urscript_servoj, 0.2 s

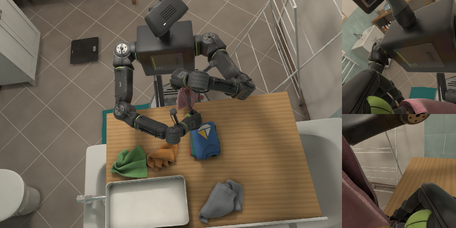R joints 81 4 -70 68 127 -89 -14, 360 107 1008, -69 -7 -72, -10 99 0, 0, tips 15 41 125, 21 52 126, 4 47 125, -13 47 122, -28 49 109. L joints 100 24 -47 92 141 -109 -40, 301 79 1201, -4 -4 -100, 74 67 -6, 0, tips 19 -42 123, 19 -59 125, 2 -49 126, -13 -48 122, -27 -49 110. Torso joints 358. Base. Camera 871 118 2248, -38 -9 -92, 4 99 -11
servoj([1.4193, 0.0667, -1.2282, 1.1791, 2.2233, -1.5478, -0.2413]) # right
rq_move(255) # right
set_thumb([0.015, 0.041, 0.125]) # right
set_index([0.021, 0.052, 0.126]) # right
set_middle([0.004, 0.047, 0.125]) # right
set_ring([-0.013, 0.047, 0.122]) # right
set_little([-0.028, 0.049, 0.109]) # right
servoj([1.7390, 0.4226, -0.8267, 1.6003, 2.4580, -1.9030, -0.7048]) # left
rq_move(255) # left
set_thumb([0.019, -0.042, 0.123]) # left
set_index([0.019, -0.059, 0.125]) # left
set_middle([0.002, -0.049, 0.126]) # left
set_ring([-0.013, -0.048, 0.122]) # left
set_little([-0.027, -0.049, 0.110]) # left
set_torso([0.358])
set_base([0.000, 0.000, 0.0000])

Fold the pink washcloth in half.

set_thumb([0.020, 0.081, 0.102]) # right
set_index([0.018, 0.026, 0.113]) # right
set_middle([0.005, 0.038, 0.119]) # right
set_thumb([0.021, -0.076, 0.104]) # left
set_index([0.020, -0.041, 0.117]) # left
set_middle([0.005, -0.036, 0.119]) # left
set_base([0.000, 0.000, 0.0002])
